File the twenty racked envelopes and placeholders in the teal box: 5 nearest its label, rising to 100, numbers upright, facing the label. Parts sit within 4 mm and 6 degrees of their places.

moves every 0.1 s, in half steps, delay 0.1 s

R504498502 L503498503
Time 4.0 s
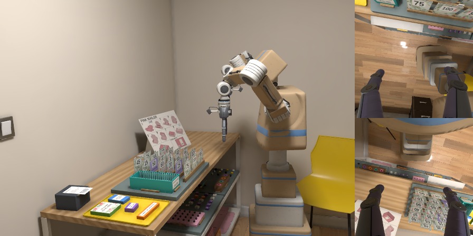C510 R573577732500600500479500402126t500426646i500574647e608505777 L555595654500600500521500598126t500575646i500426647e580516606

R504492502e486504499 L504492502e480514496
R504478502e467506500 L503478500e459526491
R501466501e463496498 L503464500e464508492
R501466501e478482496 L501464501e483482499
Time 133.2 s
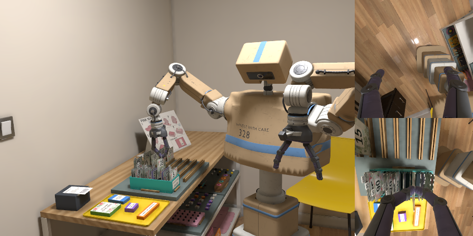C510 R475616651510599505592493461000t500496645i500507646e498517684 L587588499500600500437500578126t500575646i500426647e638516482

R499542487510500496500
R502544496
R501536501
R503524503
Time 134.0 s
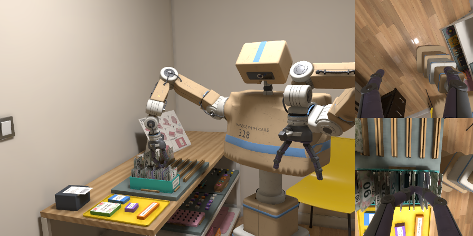C510 R474628648513598513591493460000t500496645i500507646e489522673 L587588499500600500437500578126t500575646i500426647e638516482

Rt500518490i500472483
R503496500t500506497i500490495
R503492500t500499500i500501500
R503484500t500497500i500503500
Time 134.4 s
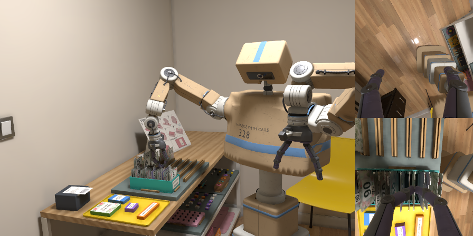C510 R474628648513598513591493460000t500495645i500508646e489522673 L587588499500600500437500578126t500575646i500426647e638516482

R501476504t500495500i500504500
R503460519t500491500i500507500
R505448541t500492500
R508460571i500503500
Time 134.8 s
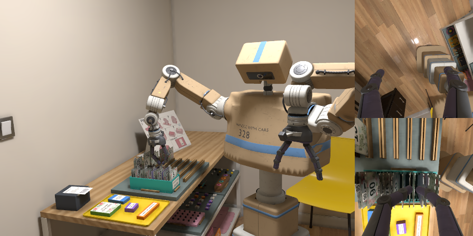C510 R474622650513598513591493460009t500488646i500513646e491519675 L587588499501600500437500578126t500575646i500426647e638516482

R511482595
R510496607
R511498611e542502556
R513498610
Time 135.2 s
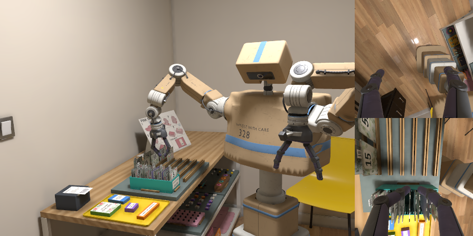C510 R476619669513598512591492460014t500485646i500515646e500519689 L587588499500600500437500578126t500575646i500426647e638516482

R513498610
R511498608
R511496611
R511496611503500500500
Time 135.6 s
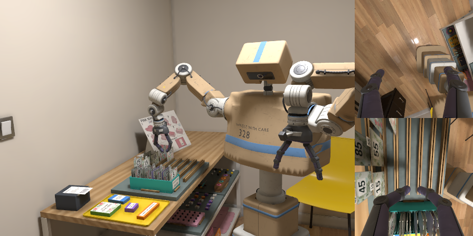C510 R478619691514598512591492460014t500485646i500515646e510518698 L587588499500600500437500578126t500575646i500426647e638516482

R511496611
R511496611
R511496611
R513498610
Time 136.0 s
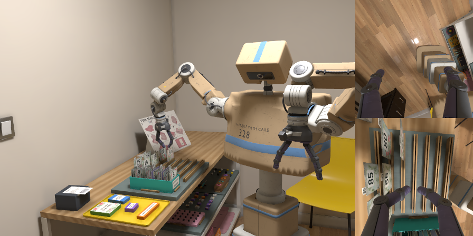C510 R480619714514598512591492460014t500485646i500515646e516517702 L587588499500600500437500578126t500575646i500426647e638516482

R513500607504500502500
R512508603
R511518593503500500500
R508532563
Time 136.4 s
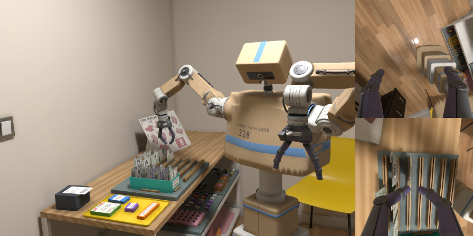C510 R482621736514598513591493460014t500485646i500515646e516520705 L587588499500600500437500578126t500575646i500426647e638516482

R504540529
R503532506
R503518500
hold
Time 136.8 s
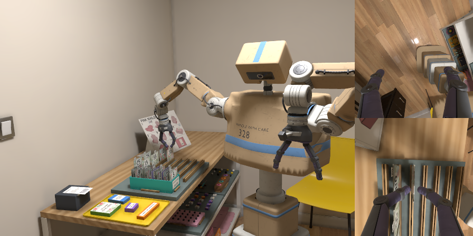C510 R483628742514598513591492460014t500485646i500515646e514527707 L587588499500600500437500578126t500575646i500426647e638516482

R501500499
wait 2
Rt500504500i500496500
hold
Ri500496500
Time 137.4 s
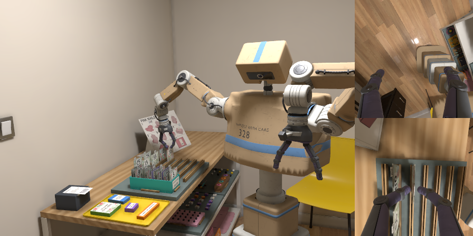C510 R483629742514598513591493460013t500485646i500515646e513527707 L587588499500600500437500578126t500575646i500426647e638516482

Rt500504500i500496500
Ri500496500
Rt500504500i500496500
Rt500504500i500496500
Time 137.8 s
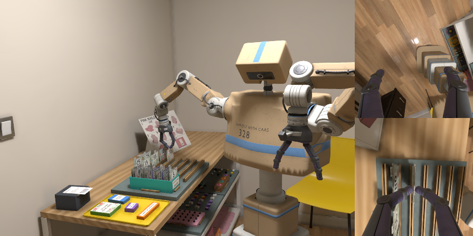C510 R483629742514598513591493460003t500491646i500510646e513527707 L587588499500600500437500578126t500575646i500426647e638516482

Rt500504500i500496500
Rt500507496i500487494
Rt500516490i500474484
Rt500523485i500465475
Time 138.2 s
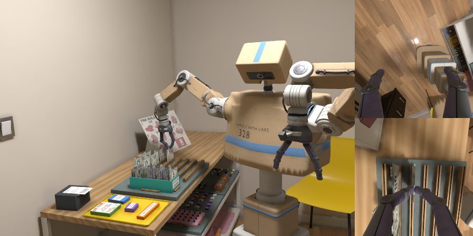C510 R483629742514598513591493460000t500494645i500506646e513527707 L587588499500600500437500578126t500575646i500426647e638516482

R503496500
R503492500
R503480500
R503464497
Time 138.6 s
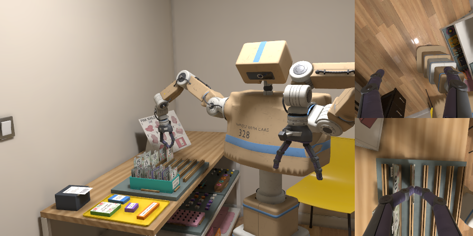C510 R483628742514598513591493460000t500495644i500506645e514527707 L587588499500600500437500578126t500575646i500426647e638516482

R503438497
R503416492
R502416463499500501500
R501428432496500501500
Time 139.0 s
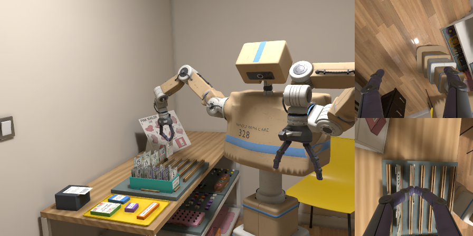C510 R483615740513598514591493460000t500495644i500506645e516520704 L587588499500600500437500578126t500575646i500426647e638516482

R500450411496500501500
R502468401496500501500
R503478393493500501500
R503480393e516486494
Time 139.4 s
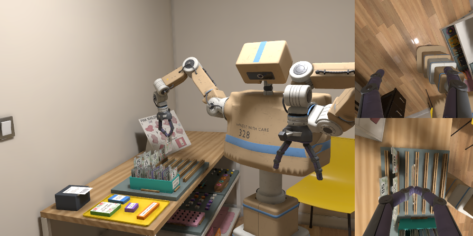C510 R482606722512599512592494460000t500495644i500506645e522511699 L587588499501600500437500578126t500575646i500426647e638516482

R503480393494500500500e512504511
R501478391493500501500e506512516
R501478391e497506506
R501478391493502501500
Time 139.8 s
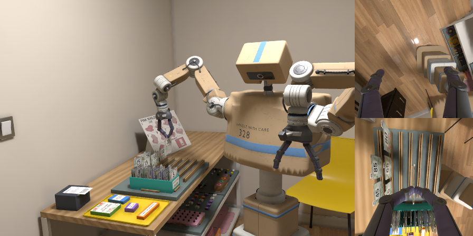C510 R482602700511599509592494461000t500495644i500506645e525510700 L587588499501600500437500578126t500575646i500426647e638516482

R501478388
R503480390493500501500
R504486388493500501500
R503490393
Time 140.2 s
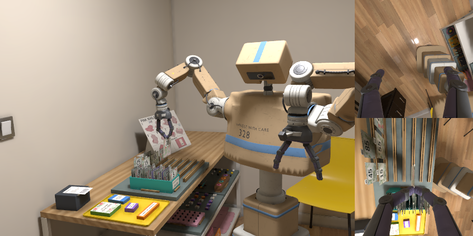C510 R482598677510599506592494461000t500495644i500506645e522508697 L587588499501600500437500578126t500575646i500426647e638516482

R502494409
R502498428
R501498450e471512491
R501498472e479516503
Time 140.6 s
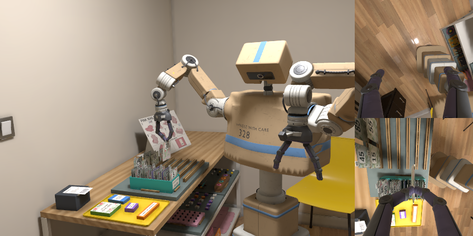C510 R481597660510599506592493460000t500495644i500506645e515507691 L587588499501600500437500578126t500575646i500426647e638516482

R502498487
R503498494497500500500
hold
hold
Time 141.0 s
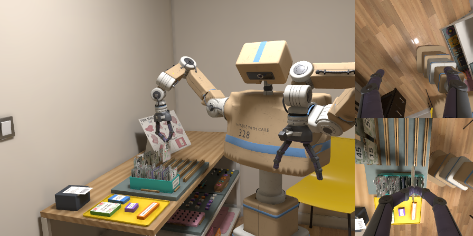C510 R481597657510599504592493461000t500495644i500506645e512509692 L587588499500600500437500578126t500575646i500426647e638516482

hold
hold
R501498501
hold
R503498503
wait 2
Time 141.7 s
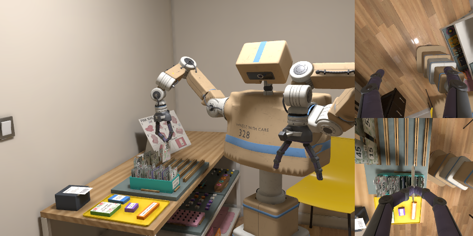C510 R481597657510599504592493461000t500495644i500506645e512510692 L587588499500600500437500578126t500575646i500426647e638516482

R503498500
R503498497
R497502484497500500500
R490510471492500500500
R484528458490500501500
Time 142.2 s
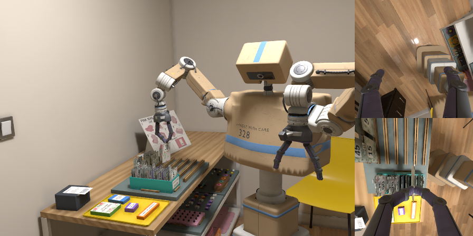C510 R480598655510599502592492461000t500495644i500506645e511510692 L587588499500600500437500578126t500575646i500426647e638516482

R484546452491500502500
R488554463
R494554476
R499542490
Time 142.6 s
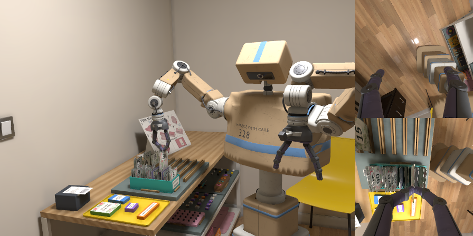C510 R477608647509600498592491461000t500495644i500506645e504514689 L587588499500600500437500578126t500575646i500426647e638516482

R501528499
R503514503503500500500
R503510500507500499500
R498510491514500495500
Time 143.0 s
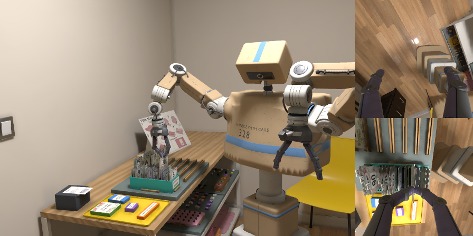C510 R477614647510600500592491461000t500495644i500506645e499517687 L587588499500600500437500578126t500575646i500426647e638516482

R494512484519502494500
R494524478520500493500
R494534478516500494500e458516427
R498544486e462534458
